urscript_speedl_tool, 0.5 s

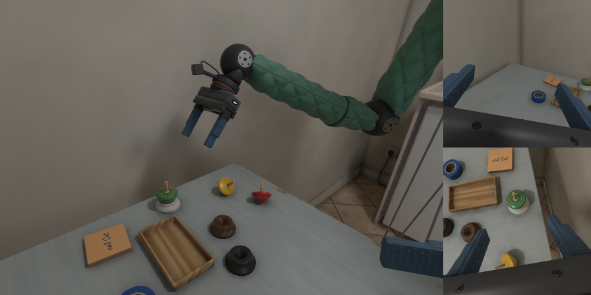R -53 237 549, -45 78 -44, -67 3 75, 80. L 114 128 69, -96 7 27, 28 25 93, 110. Camera 392, 1 44 90, 100 -2 0

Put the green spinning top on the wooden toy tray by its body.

speedl(in_tool([0.028, -0.011, 0.148, -0.02, -0.33, -0.07]), a=5) # right
rq_move(70) # right
speedl(in_tool([-0.001, -0.001, 0.000, 0.00, 0.00, 0.00]), a=5) # left
rq_move(0) # left
